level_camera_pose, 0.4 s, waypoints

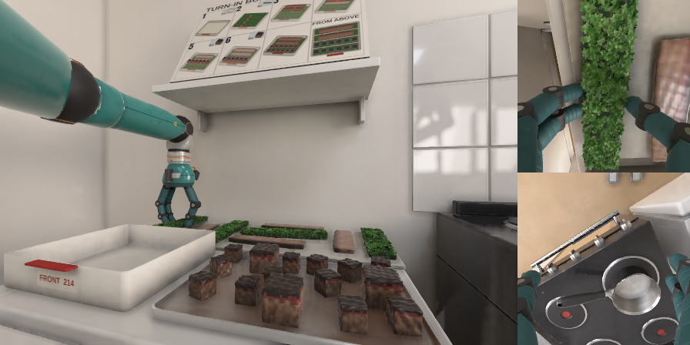R 351 -163 -35, 0 100 0, -69 0 72, 126, tips 0 -75 146, 12 74 147, -12 74 147. L -207 124 660, 0 100 0, 91 0 -41, 43, tips 0 31 145, 12 -29 147, -12 -29 146. Base. Head 46 0. Camera 1006, 0 0 100, 100 0 0
R588459241500600500431500572126t500500500i500500500m500500500 L448531415500600500591500459043t500500500i500500500m500500500 B500500500 E500500

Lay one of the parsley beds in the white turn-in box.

L448529409500600501556501417028t500495499i500505499m500505499
